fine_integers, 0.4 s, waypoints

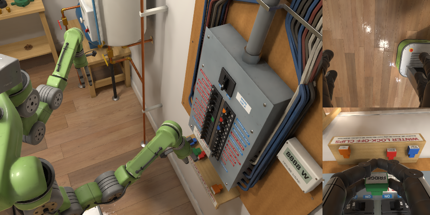R 646 -148 1021, 43 -1 -90, 2 100 0, 0, tips 18 -3 145, 18 6 146, -18 24 146, -18 -23 146. L 368 518 986, 0 0 -100, 0 -100 0, 126, tips 18 74 147, 18 -74 147, -18 -74 147, -18 74 147. Base. Camera 239 -660 2154, 28 55 -79, 91 -42 3
64650,-14842,102100,312,27010,-100,0,1842,-252,14548,1842,636,14641,-1842,2392,14575,-1842,-2308,14561,36772,51841,98634,31409,-6,-39,12610,1842,7400,14657,1842,-7408,14653,-1842,-7409,14653,-1842,7407,14654,0,0,0

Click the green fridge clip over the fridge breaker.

64906,-11028,115965,308,27057,-91,43,1842,2747,12352,1842,-3723,11079,-1842,-2087,12018,-1842,2137,11930,36733,51840,98656,31418,-5,-15,12610,1842,7400,14657,1842,-7408,14653,-1842,-7409,14653,-1842,7407,14654,3,-3,3
